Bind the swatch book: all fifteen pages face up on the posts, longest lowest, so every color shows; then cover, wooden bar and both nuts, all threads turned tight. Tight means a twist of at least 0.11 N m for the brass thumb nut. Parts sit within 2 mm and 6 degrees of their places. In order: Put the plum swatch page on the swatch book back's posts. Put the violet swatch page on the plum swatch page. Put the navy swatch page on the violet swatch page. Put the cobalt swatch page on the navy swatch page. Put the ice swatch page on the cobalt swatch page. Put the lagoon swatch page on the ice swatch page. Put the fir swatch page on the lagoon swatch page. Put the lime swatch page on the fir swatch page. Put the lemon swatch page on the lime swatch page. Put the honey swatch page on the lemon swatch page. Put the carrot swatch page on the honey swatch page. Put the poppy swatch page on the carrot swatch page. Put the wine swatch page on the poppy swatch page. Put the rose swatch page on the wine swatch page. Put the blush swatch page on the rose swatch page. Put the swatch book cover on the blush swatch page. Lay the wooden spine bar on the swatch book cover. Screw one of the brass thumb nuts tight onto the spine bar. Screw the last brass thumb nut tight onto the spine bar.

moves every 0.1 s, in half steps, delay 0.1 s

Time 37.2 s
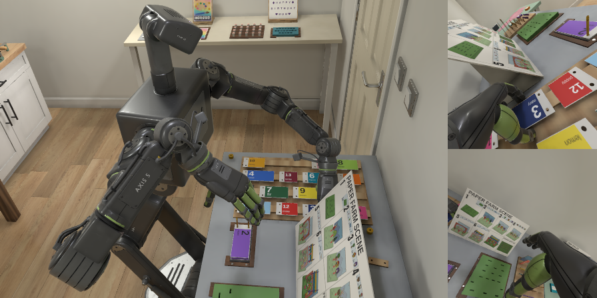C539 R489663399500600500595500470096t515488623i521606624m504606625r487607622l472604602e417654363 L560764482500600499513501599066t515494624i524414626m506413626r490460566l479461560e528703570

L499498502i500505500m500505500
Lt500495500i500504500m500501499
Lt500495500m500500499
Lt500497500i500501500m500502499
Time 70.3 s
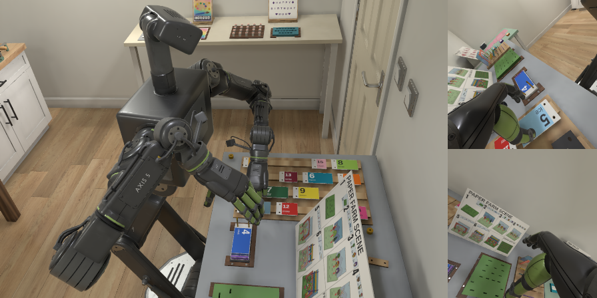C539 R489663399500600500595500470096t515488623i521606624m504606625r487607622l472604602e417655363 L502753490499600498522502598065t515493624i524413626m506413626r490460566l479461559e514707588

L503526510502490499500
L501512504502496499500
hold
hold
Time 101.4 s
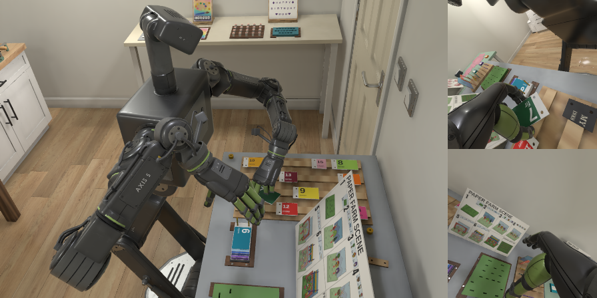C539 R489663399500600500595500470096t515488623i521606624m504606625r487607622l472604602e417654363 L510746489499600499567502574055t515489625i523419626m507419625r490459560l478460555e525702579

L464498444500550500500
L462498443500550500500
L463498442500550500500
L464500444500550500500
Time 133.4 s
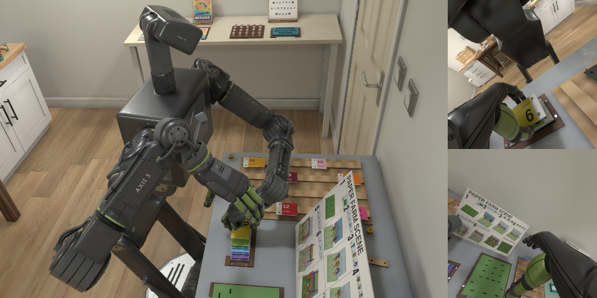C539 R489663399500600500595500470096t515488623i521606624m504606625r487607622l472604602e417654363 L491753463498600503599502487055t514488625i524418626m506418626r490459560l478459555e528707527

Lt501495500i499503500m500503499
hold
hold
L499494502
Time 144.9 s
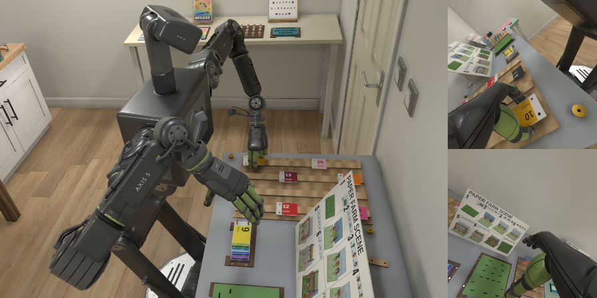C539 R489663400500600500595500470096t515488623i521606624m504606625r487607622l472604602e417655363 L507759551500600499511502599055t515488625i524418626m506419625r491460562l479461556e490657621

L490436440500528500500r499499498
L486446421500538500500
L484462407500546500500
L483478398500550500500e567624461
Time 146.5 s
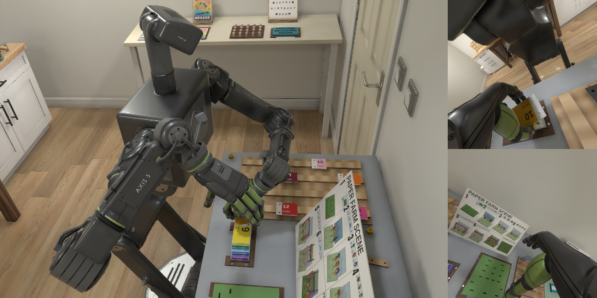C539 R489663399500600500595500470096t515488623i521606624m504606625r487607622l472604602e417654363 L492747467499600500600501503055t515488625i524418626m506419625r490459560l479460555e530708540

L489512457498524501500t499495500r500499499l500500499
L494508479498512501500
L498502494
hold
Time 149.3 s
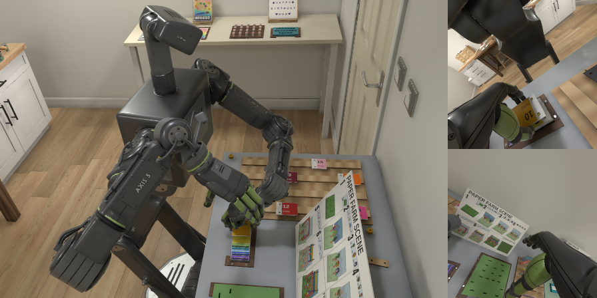C539 R489663399500600500595500470096t515488623i521606624m504606625r487607622l472604602e417654363 L491753463499600503599502487055t515488624i524418626m506419626r490459559l478460554e528708528

L497500503
L499500504
L501502504
L501504502
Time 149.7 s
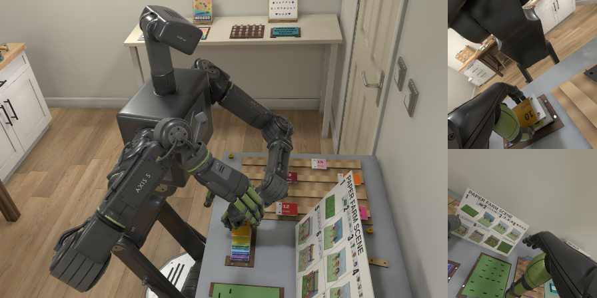C539 R489663399500600500595500470096t515488623i521606624m504606625r487607622l472604602e417654363 L491753463499600503599502487055t515488624i524418626m506419626r490459559l478460554e527709528

hold
hold
hold
L499502502
L499510502
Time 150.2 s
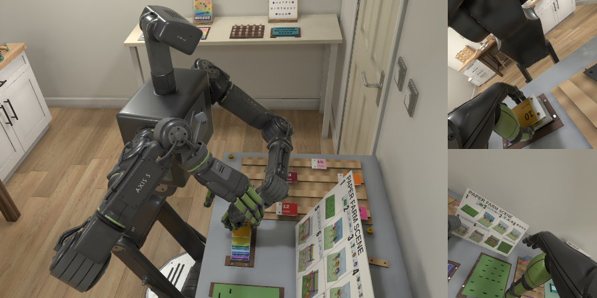C539 R489663399500600500595500470096t515488623i521606624m504606625r487607622l472604602e417654363 L491754463499600503599502487055t515488624i524418626m506419626r490459559l478460554e527709528

L499520502
L499526502
L499522502
L499514502
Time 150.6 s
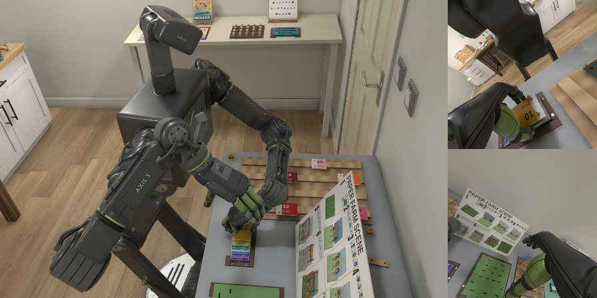C539 R489663399500600500595500470096t515488623i521606624m504606625r487607622l472604602e417654363 L491759463499600503599502487055t515488624i524418626m506419626r490459559l478460554e526710528

L499506502
hold
hold
L499500502t500496500m500502500
Lt500499500i500501500m500501500
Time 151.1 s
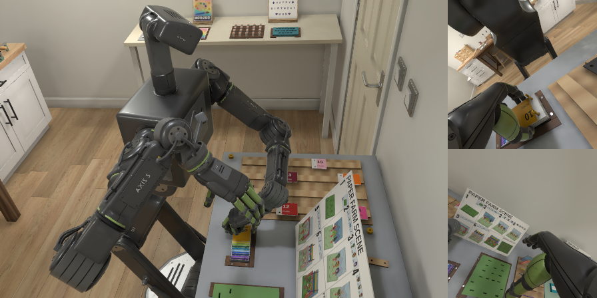C539 R489663399500600500595500470096t515488623i521606624m504606625r487607622l472604602e417654363 L491760463499600503599502487055t515488624i524418626m506419626r490459559l478460554e526711528

Lt500501500i500499500m500499500
L499498502t500503500i500496500m500497500
L499496502t500505500i500495500m500495500
L499492502t500504500e505492496
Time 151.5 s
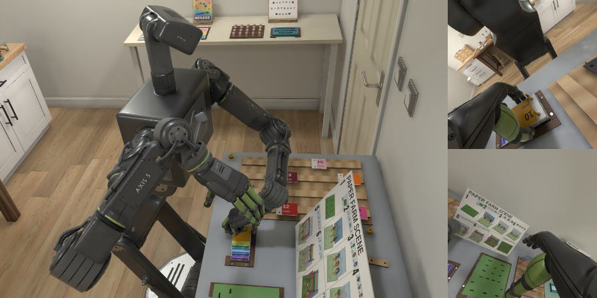C539 R489663399500600500595500470096t515488623i521606624m504606625r487607622l472604602e417654363 L491760463499600503599502487057t515489624i524418626m506418626r490459559l478460554e526711528

L499486502r500500502l500500502
L499478502r500500503l500501504
L501464502r500500503
L506450505500498500500r500500503l501501503
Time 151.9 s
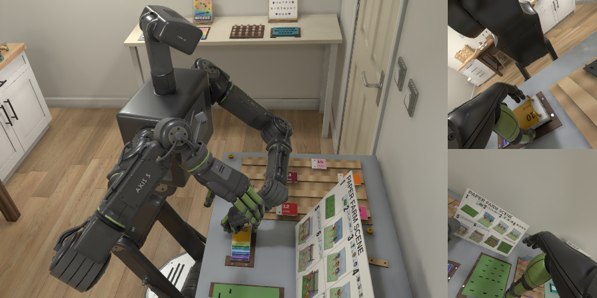C539 R489663399500600500595500470096t515488623i521606624m504606625r487607622l472604602e417654363 L491758463499600502599502487065t515494624i524413626m506413626r490459561l478460556e527709528

L519448513500492500500l501500502
L536454522500484500500r500500502
L562468538500472500500
L585482551498462501500r500501501
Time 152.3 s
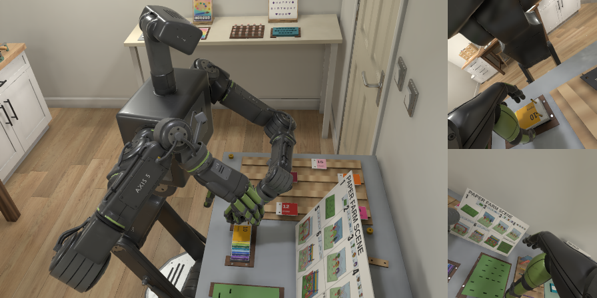C539 R489663399500600500595500470096t515488623i521606624m504606625r487607622l472604602e417654363 L495748465499600502600502493065t515494624i524413626m506413626r490459564l479461559e530706532

L598492560498456501500r500501501
L602498561500454500500
L604498560499454498500r500500501
L605498562499454498500
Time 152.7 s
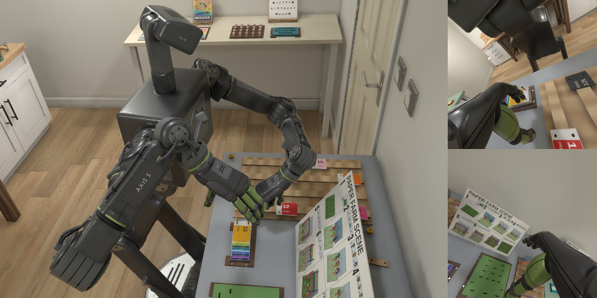C539 R489663399500600500595500470096t515488623i521606624m504606625r487607622l472604602e417654363 L516746477498600501597502525065t515494624i524413626m506413626r490460565l479461559e533703552

L602498561500454500500e496476570
L605498562499454498500
L607498561499454498500
L605500562499454498500
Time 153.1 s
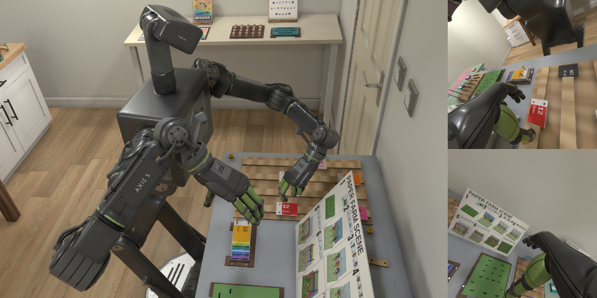C539 R489663399500600500595500470096t515488623i521606624m504606625r487607622l472604602e417654363 L539745490498600500582502557065t515494624i524413626m506413626r490460566l479461559e532698568

L604498560499454498500
L602498561499454498500
L602500559499454498500
L602506559499454498500
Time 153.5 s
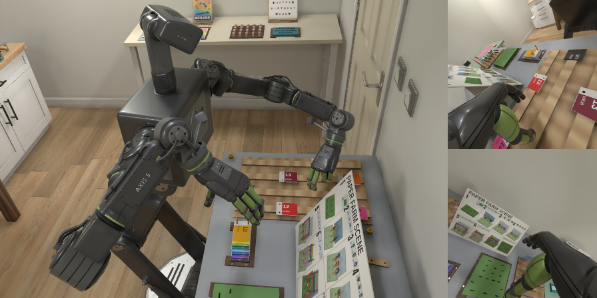C539 R489663399500600500595500470096t515488623i521606624m504606625r487607622l472604602e417654363 L563746503498600499557502582065t515494624i524413626m506413626r490459566l479461559e531695576

L599518556499456498500
L592532553499460498500
L574544542499468498500
L554548532499474498500
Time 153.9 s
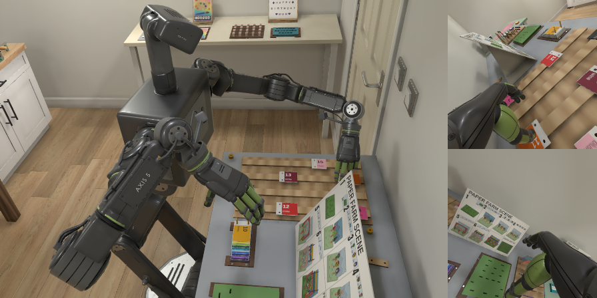C539 R489663399500600500595500470096t515488623i521606624m504606625r487607622l472604602e417654363 L584750515499600498527502596065t515494624i524413626m506413626r490459566l479461559e531694575

L531536518499484498500
L513522509
L502510501502498499500
hold
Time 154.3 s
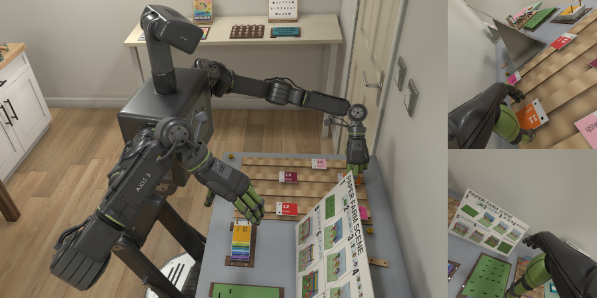C539 R489663399500600500595500470096t515488623i521606624m504606625r487607622l472604602e417654363 L593758520500600498514502599065t515494624i524413626m506413626r490460566l479461559e532696571

hold
hold
hold
L499508502
L499520504
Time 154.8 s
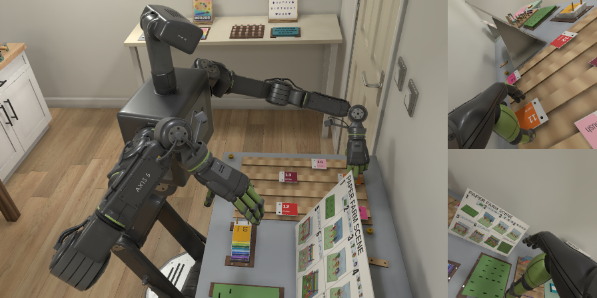C539 R489663399500600500595500470096t515488623i521606624m504606625r487607622l472604602e417654363 L593759520499600499514501599065t515494624i524413626m506413626r490459566l479461559e532696570

L499524502
L498520501
L499512502
L499506502
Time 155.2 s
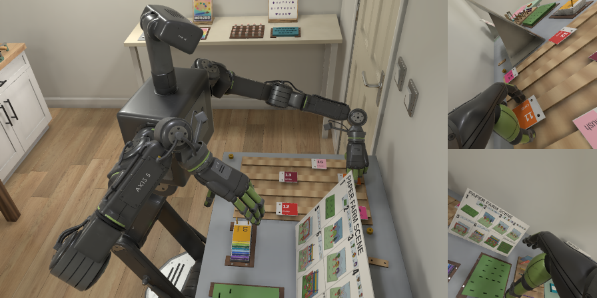C539 R489663399500600500595500470096t515488623i521606624m504606625r487607622l472604602e417654363 L593764520499600499514501599065t515494624i524413626m506413626r490459566l479461559e532698568

hold
hold
hold
Lt500494501i500504500m500505500
L498498501
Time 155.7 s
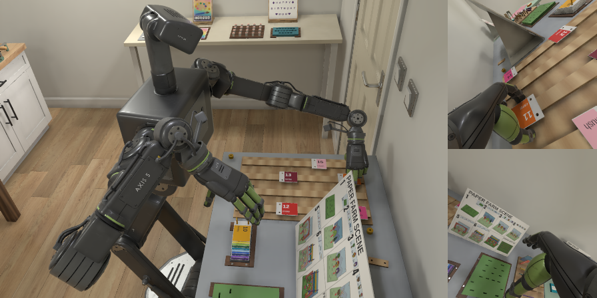C539 R489663399500600500595500470096t515488623i521606624m504606625r487607622l472604602e417654363 L593764520500600499514502599066t515494624i524413626m506413625r490459566l479461559e532698568

Lt500494500m500505500
Lt500496500i500504500m500504500
Lt500497500i500504500
Lt501500500i500500499m500501500
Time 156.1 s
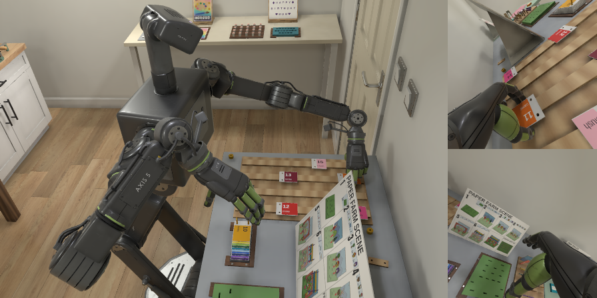C539 R489663399500600500595500470096t515488623i521606624m504606625r487607622l472604602e417654363 L593764520500600499514501599056t515490625i524418626m506419626r490459566l479461559e532698568

Lt500495500i499501500m500502500r500500499l500500499
Lr500500497l500500497
L496498501t500494499i500502500m500502499
L496490501m500503499r500500497e501494510
L496480501i500503500r500500497l501499498e500490515
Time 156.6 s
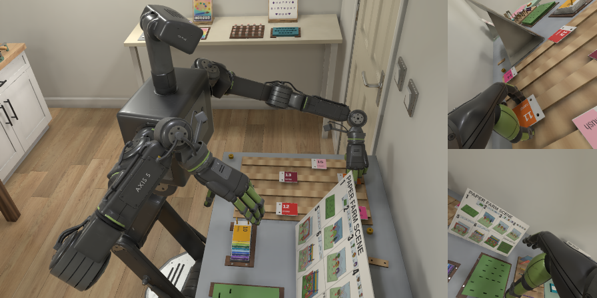C539 R489663399500600500595500470096t515488623i521606624m504606625r487607622l472604602e417654363 L593764520500600499514501599055t515489625i523419626m506419626r490460564l478461557e532698568

L488462495499504498500e498488521
L475446487499510498500e496486528
L455438476500520500500r500499499l500500499e495484531
L434436464500528500500
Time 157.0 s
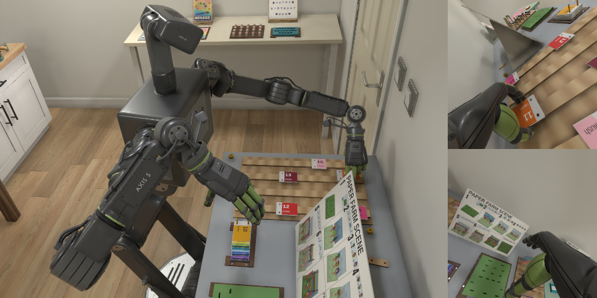C539 R489663399500600500595500470096t515488623i521606624m504606625r487607622l472604602e417654363 L591757519500600499517501599055t515489624i524419626m506419625r490460561l479460555e532695573

L416448451498536501500
L405466443499542502500
L398482441501544502500
L395492438500546500500
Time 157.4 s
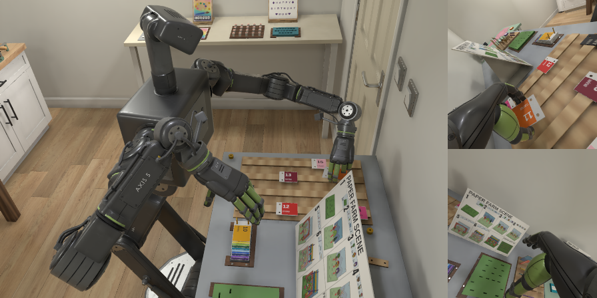C539 R489663399500600500595500470096t515488623i521606624m504606625r487607622l472604602e417655363 L574746509500600498542502591055t515489624i524419626m506419625r490459560l479460554e531694578

L393500437500546500500
L393500437501546502500e508514464
L393498437501548502500e511512455
L393498437500548500500e511514446
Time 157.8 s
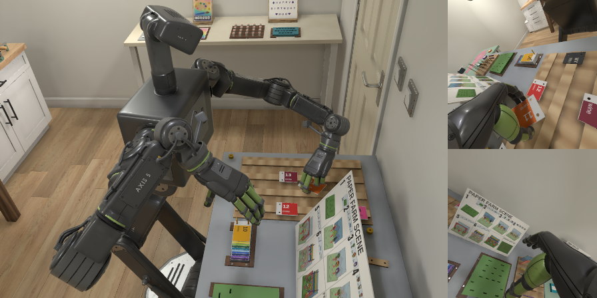C539 R489663399500600500595500470096t515488623i521606624m504606625r487607622l472604602e417655363 L550746495499600499570501571055t515489624i524419626m506419625r490459560l479460554e531697573

L393500437500546500500e510518438
L393498439499546502500
L393498439501546502500
L393500439500546500500
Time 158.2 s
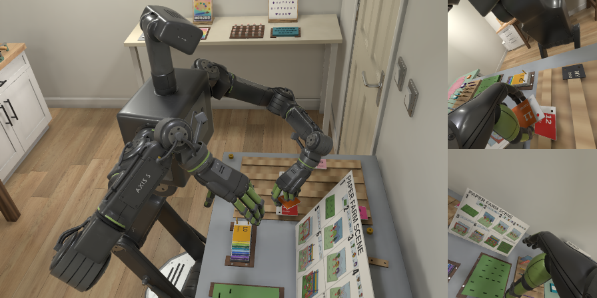C539 R489663399500600500595500470096t515488623i521606624m504606625r487607622l472604602e417655363 L527746481499600500591501541055t515489624i524419626m506419625r490459560l479460554e533701559

L393504439500546500500
L398508441498546501500
L406512445499542502500
L421514455500534500500
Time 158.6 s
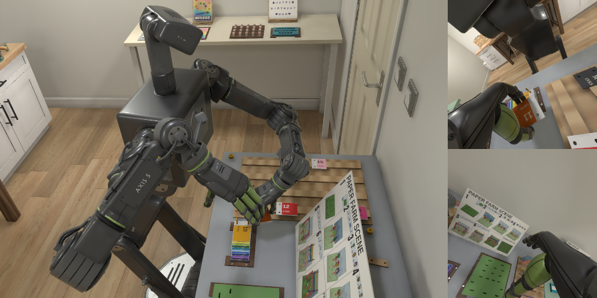C539 R489663399500600500595500470096t515488623i521606624m504606625r487607622l472604602e417655363 L504747467499600500600501507055t515489624i524419626m506419625r490459560l479460554e532705539

L443512470500524500500
L466508483500514500500
L486504494
hold
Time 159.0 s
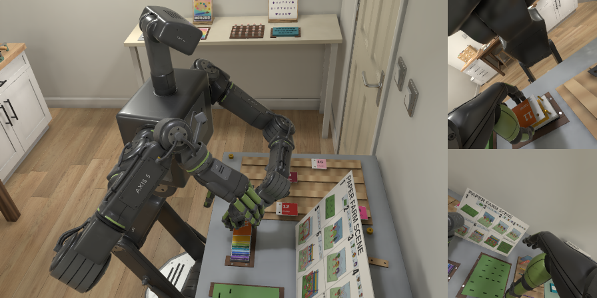C539 R489663399500600500595500470096t515488623i521606624m504606625r487607622l472604602e417654363 L491750459499600501599501488055t515489624i524419626m506419625r490459560l479460554e528707525

hold
L499498502
hold
hold
hold
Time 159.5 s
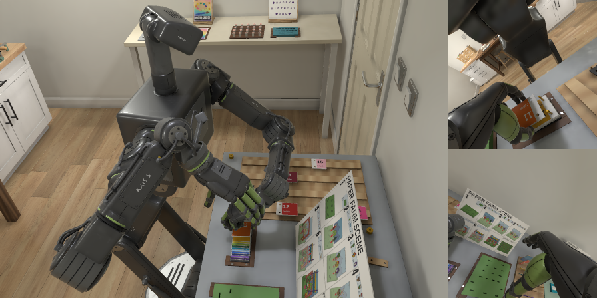C539 R489663399500600500595500470096t515488623i521606624m504606625r487607622l472604602e417654363 L491750459499600501599501487055t515489624i524419626m506419625r490459560l479460554e528707525

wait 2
L500502515502502501500
L500506527505504503500
L500506527503502503500
L498506520503502503500
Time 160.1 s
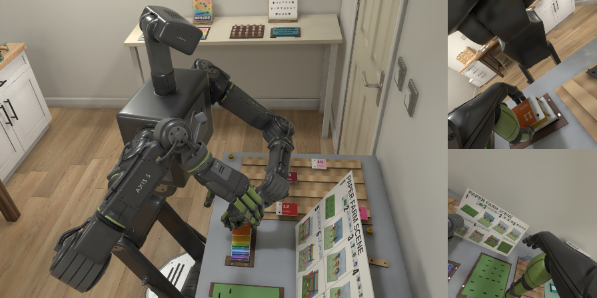C539 R489663399500600500595500470096t515488623i521606624m504606625r487607622l472604602e417654363 L491751462498600502599503486055t515489624i524419626m506419625r490459560l479460554e528707526

L499506511
L499506504
hold
L499502502
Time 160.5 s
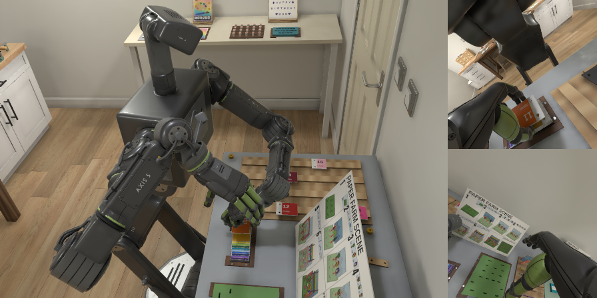C539 R489663399500600500595500470096t515488623i521606624m504606625r487607622l472604602e417654363 L491752464496600504599504485055t515489624i524419626m506419625r490459560l479460554e528708528

hold
L500500500
L498500501
hold
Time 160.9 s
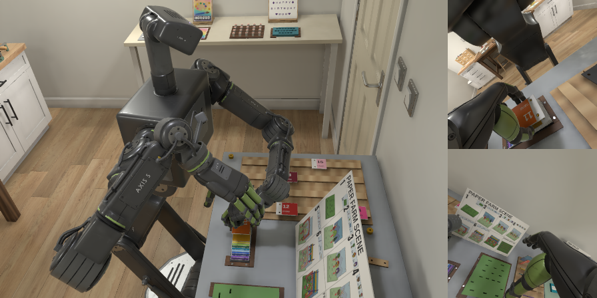C539 R489663399500600500595500470096t515488623i521606624m504606625r487607622l472604602e417654363 L491753464496600504599504485055t515489624i524419626m506419625r490459560l479460554e528708528

L497500503
L499500504
L501502504
L501502502
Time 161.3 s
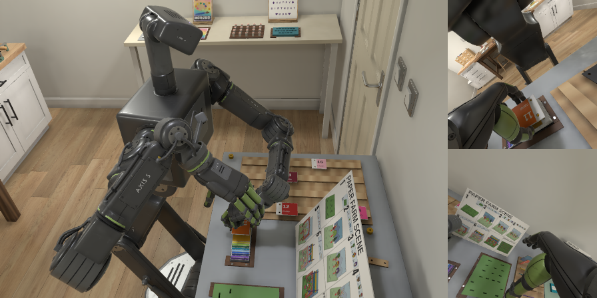C539 R489663399500600500595500470096t515488623i521606624m504606625r487607622l472604602e417654363 L491753464496600504599504485055t515489624i524419626m506419625r490459560l479460554e528709528

L498502501
hold
hold
hold
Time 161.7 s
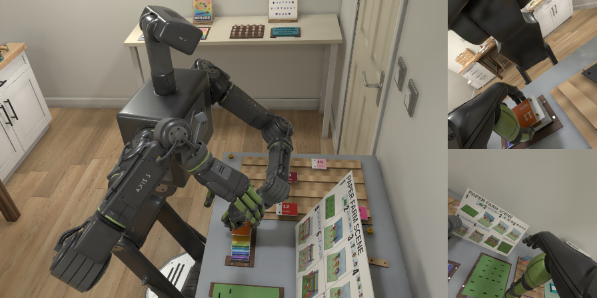C539 R489663399500600500595500470096t515488623i521606624m504606625r487607622l472604602e417654363 L491754464496600504599504485055t515489624i524419626m506419625r490459560l479460554e527709528

L499502502
L499508502
L499518502
L499524502
L499520502
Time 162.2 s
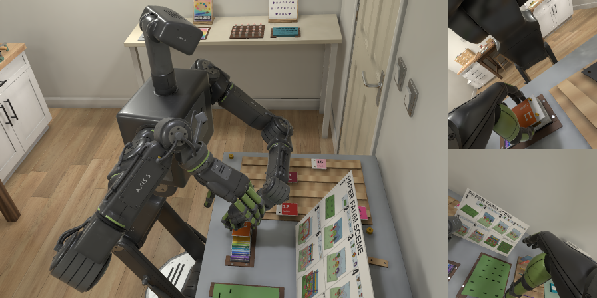C539 R489663399500600500595500470096t515488623i521606624m504606625r487607622l472604602e417654363 L491756464496600504599504485055t515489624i524419626m506419625r490459560l479460554e527710528

L499512502
hold
L499500502
hold
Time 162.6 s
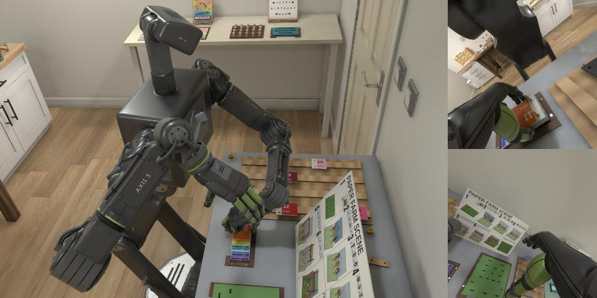C539 R489663399500600500595500470096t515488623i521606624m504606625r487607622l472604602e417654363 L491760464496600504599504485055t515489624i524419626m506419625r490459560l479460554e526711528

hold
L501500502t500497500i500501500m500501500
L501502502t500501500i500501500m500501500
L499500502t500502500i500498500m500498500
L499498502t500504500i500496500m500496500
L499494502t500504500i500495500m500495500
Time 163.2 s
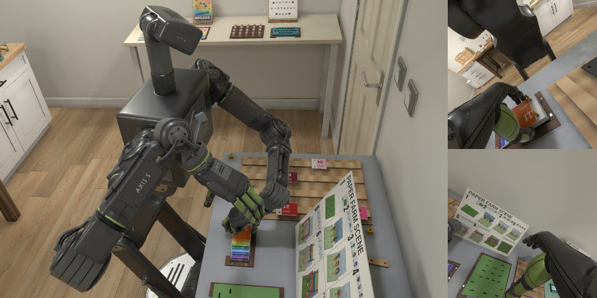C539 R489663399500600500595500470096t515488623i521606624m504606625r487607622l472604602e417654363 L491760464496600504599504485057t515491624i524419626m506419625r490459560l479460554e526711528

L499492502t500503500i500496500m500496500r500500501l500500501
L499488502t500501500r500501503l500500502e506490498
L499480502r500502503
L501464502m500499500r500501503l500500502
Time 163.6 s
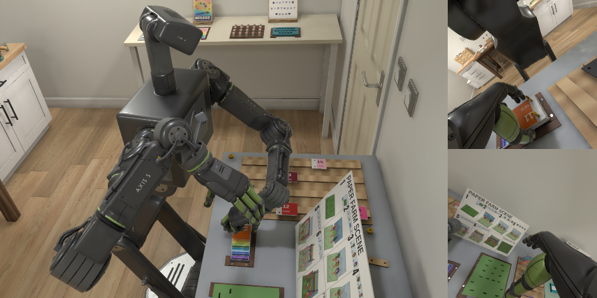C539 R489663399500600500595500470096t515488623i521606624m504606625r487607622l472604602e417654363 L491759464496600504599504485065t514494624i524414626m506414625r490459561l478460555e526710528

L501452504500496500500r500500502l500500502
L507448508500490500500r500500502
L516454512500482500500r500500502l500500502
L527470519499468498500
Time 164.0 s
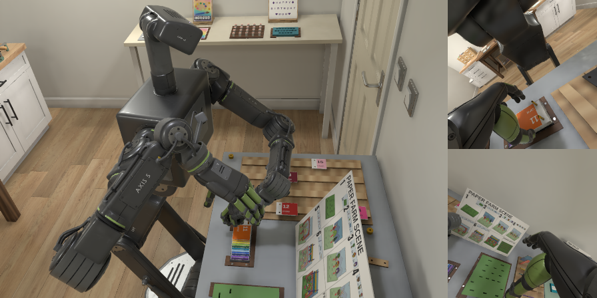C539 R489663399500600500595500470096t515488623i521606624m504606625r487607622l472604602e417654363 L492750464496600504599504489065t514494624i524414626m506413625r490460565l478460558e529707529

L535484525499458498500l501501502
L542494529499452498500l501501501
L544498528498448499500
L544498528498448499500
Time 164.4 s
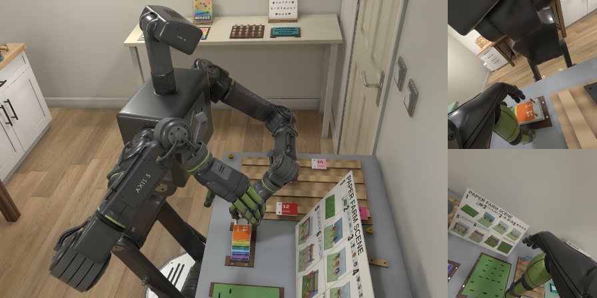C539 R489663399500600500595500470096t515488623i521606624m504606625r487607622l472604602e417654363 L499746469497600503598503518066t514494624i524414626m506413625r490460566l479461560e531706542

L545498530499448498500
L544498528499450498500
L544498528499450498500
L545498530499448498500
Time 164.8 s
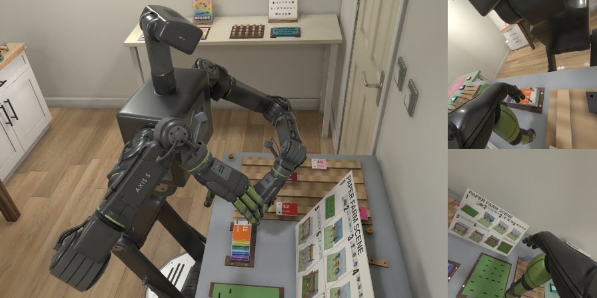C539 R489663399500600500595500470096t515488623i521606624m504606625r487607622l472604602e417654363 L509745474497600501584502554066t514494624i524414626m506413625r490460566l479461560e530706558

L545500530499448498500e487488567
L542500529498450499500
L542502529498450499500
L544514528499448498500
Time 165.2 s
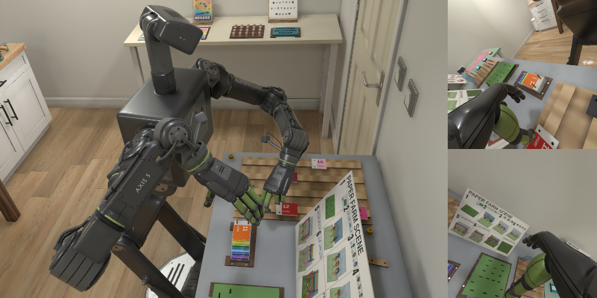C539 R489663399500600500595500470096t515488623i521606624m504606625r487607622l472604602e417655363 L519746480498600499557502582066t514494624i524414626m506413625r490460566l479461560e527704572

L542530527499450498500
L537544524499458498500
L529548520499468498500
L517540514499480498500
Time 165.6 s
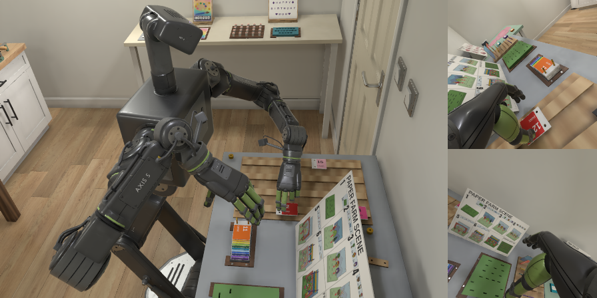C539 R489663399500600500595500470096t515488623i521606624m504606625r487607622l472604602e417655363 L528752486499600499524502597066t514494624i524414626m506413625r490460566l479461560e521705582

L507526508499490498500
L501512504
hold
hold
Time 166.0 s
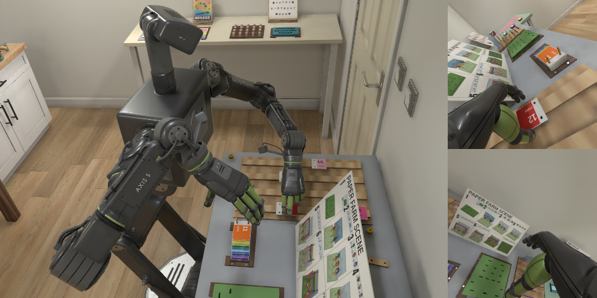C539 R489663399500600500595500470096t515488623i521606624m504606625r487607622l472604602e417655363 L531758487500600498514502599066t514494624i524414626m506413625r490460566l479461560e518707584

hold
L497510503
L495522504500498500500
L497526503
L499520502
